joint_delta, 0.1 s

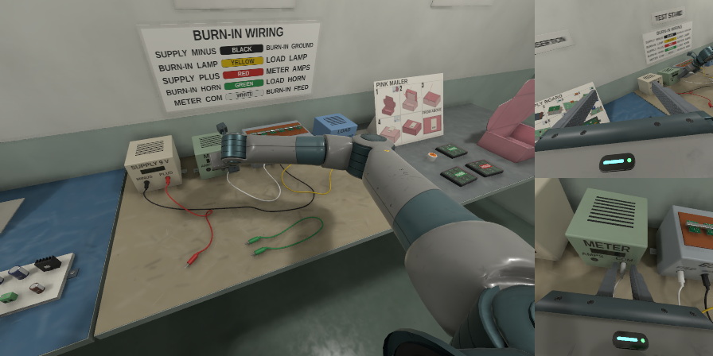R joints 77 31 -84 100 -143 77 75, 783 -132 57, 70 -2 -71, -3 -100 0, 29. L joints 6 42 65 127 -83 84 -19, 442 520 327, 91 -41 -7, -41 -90 -11, 128. Torso joints 628. Base. Head -22 40. Camera 133 -30 543, 71 -28 -65, -37 -93 0

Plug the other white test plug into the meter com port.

R507500490500502497507500 L500501499499500500500500 B500500500
